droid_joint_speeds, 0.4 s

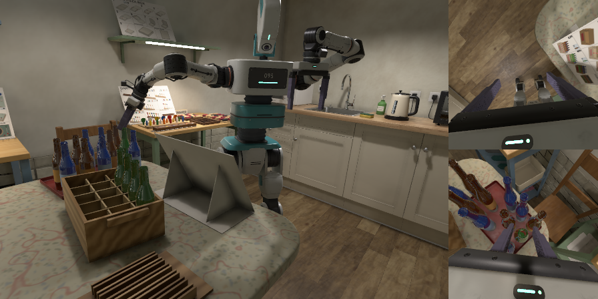R joints 101 40 94 121 117 61 -66, -31 -696 967, -13 -48 -87, -97 26 0, 52. L joints 116 17 -94 87 -65 95 -109, 439 37 1129, 0 0 -100, 0 -100 0, 128. Torso joints 398. Base. Camera 1362 -559 1250, -92 27 -28, 27 96 4

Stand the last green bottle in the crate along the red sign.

[-0.09, 0.08, 0.32, -0.05, 0.26, -0.16, -0.16, 0.90, 0.00, 0.00, 0.00, 0.00, 0.00, 0.00, 0.00, 0.00, 0.000, 0.000, 0.000, 0.000]
